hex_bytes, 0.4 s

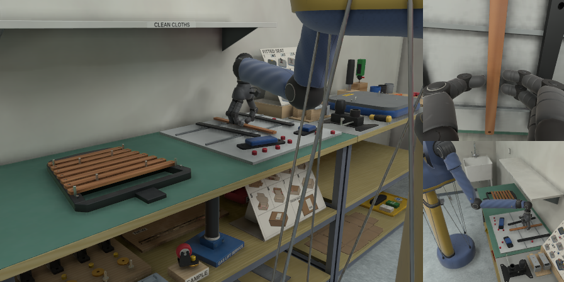R 137 411 1659, 0 100 0, -73 0 -68, 30, tips 0 -27 158, 15 25 160, -15 26 160. Base. Camera 1199, 0 28 96, 100 0 0

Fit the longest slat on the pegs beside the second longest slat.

7FB7FF803800800800DCD8008348008007B97FE8007B97FE800800800
